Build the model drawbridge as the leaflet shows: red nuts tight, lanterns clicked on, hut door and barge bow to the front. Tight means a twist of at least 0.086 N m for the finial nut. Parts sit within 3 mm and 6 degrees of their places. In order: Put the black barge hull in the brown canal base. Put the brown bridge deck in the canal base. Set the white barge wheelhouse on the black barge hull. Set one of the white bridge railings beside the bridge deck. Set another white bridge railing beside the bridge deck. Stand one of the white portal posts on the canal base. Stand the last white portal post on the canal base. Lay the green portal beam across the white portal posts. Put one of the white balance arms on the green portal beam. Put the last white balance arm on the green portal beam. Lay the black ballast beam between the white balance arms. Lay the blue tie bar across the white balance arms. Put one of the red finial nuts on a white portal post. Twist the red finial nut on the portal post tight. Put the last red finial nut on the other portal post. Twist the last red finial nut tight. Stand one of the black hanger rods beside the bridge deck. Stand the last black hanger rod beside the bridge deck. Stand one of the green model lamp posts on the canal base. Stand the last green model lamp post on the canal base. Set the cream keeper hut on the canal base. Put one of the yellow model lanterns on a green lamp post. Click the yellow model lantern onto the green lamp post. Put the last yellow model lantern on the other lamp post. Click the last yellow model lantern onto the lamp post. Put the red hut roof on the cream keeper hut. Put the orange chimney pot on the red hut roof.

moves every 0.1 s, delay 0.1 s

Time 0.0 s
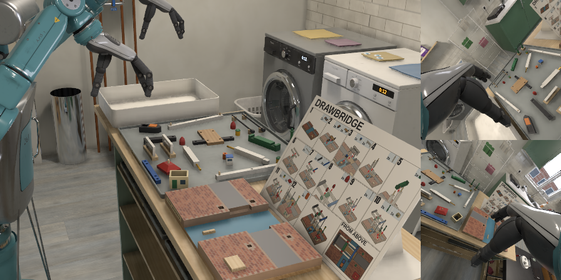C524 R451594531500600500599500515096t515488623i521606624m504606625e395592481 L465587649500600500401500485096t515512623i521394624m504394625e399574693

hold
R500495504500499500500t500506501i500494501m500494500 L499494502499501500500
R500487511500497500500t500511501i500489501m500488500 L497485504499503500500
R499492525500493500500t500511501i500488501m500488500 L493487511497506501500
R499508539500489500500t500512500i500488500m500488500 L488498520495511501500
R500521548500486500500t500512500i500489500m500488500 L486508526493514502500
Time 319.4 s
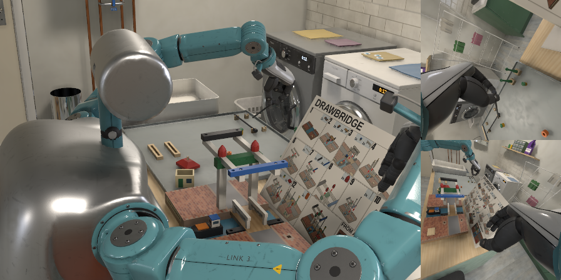C524 R571599435466593515539500592032t515523624i521570625m504570625e539599369 L547620595485594532403493476001t515464624i516441625m507455563e461589582

L498473453485503497500
L498473453485503497500
L498473453485502497500e502489493
L498474453485502497500e501489493
L497474454485503497500e502489493
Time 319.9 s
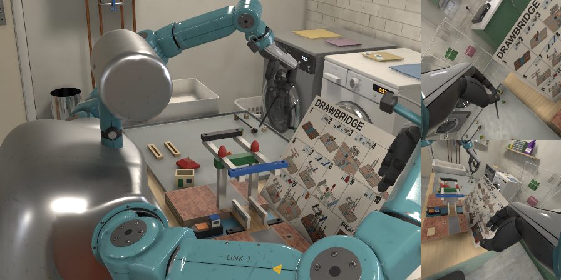C524 R571599435466593515539500592032t515523624i521570625m504570625e539600369 L546606568492600506402493483001t515464624i516441625m507455563e461584579

L497473454485503497500
L497474453485503497500
L498474453485503497500
L498474454485503497500
L498475454485502497500
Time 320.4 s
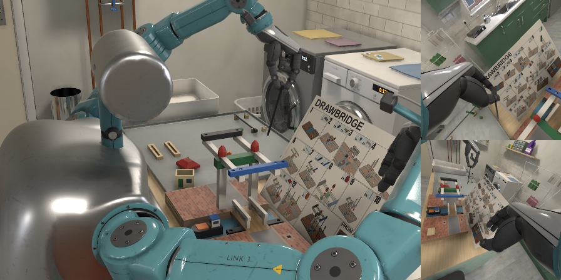C524 R571599435466593515539500592032t515523624i521570625m504570625e539600369 L544591541496598478401494490001t515464624i516441625m507455563e463579575

L498475453485502496500e504492492
L498475453485503496500e504492492
L497476454486503497500e505494492
L498485459487502497500e505498495
L498495466489502498500e503502499
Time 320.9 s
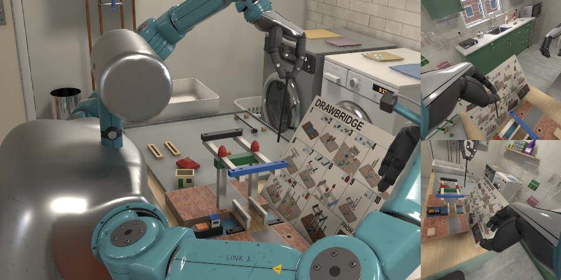C524 R571599435466593515539500592032t515523624i521570625m504570625e539599369 L542578515500588453400498496001t515464624i516441625m507455563e466575570

L499506481493502499500
L500513494
L500514500
L500510501
L500505500
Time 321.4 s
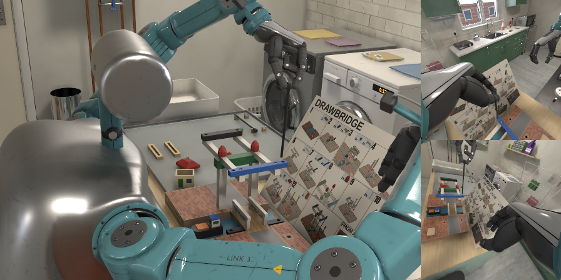C524 R571599435466593515539500592032t515523624i521570625m504570625e539600369 L542582508500584446400499498001t515464624i516441625m507455563e467578572

hold
hold
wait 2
L500500501499500498500
L499500501498500497500
L499501500
